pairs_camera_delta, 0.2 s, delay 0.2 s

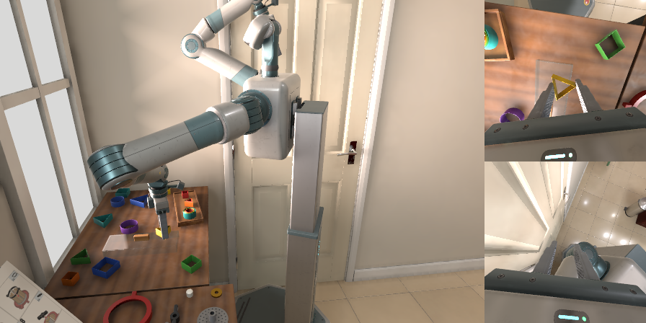R 157 -505 1428, 40 78 47, 34 35 -87, 41. L -312 279 1223, 1 93 37, 37 34 -86, 50. Base. Camera 807, -2 -93 -38

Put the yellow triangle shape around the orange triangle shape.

R: position x=+1 y=+0 z=-1 rotation rx=+0.0 ry=+0.0 rz=+0.1 | L: position x=+19 y=-43 z=+105 rotation rx=+0.2 ry=-7.5 rz=-3.1 grip=-2 | base forward=+0 left=+0 turn_left=+0.0
